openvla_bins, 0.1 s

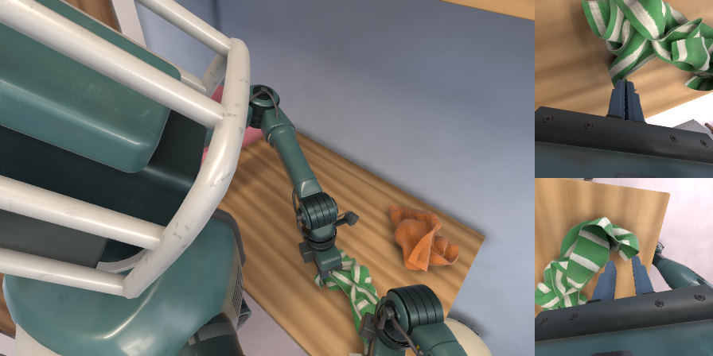R 206 340 560, -3 72 70, -41 63 -66, 24. L 132 223 680, 17 76 62, 26 57 -77, 2. Base. Camera 1475, 2 -69 -72

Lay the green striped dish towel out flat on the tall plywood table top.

127 128 129 128 128 128 56 127 127 128 128 129 128 0 128 128 128
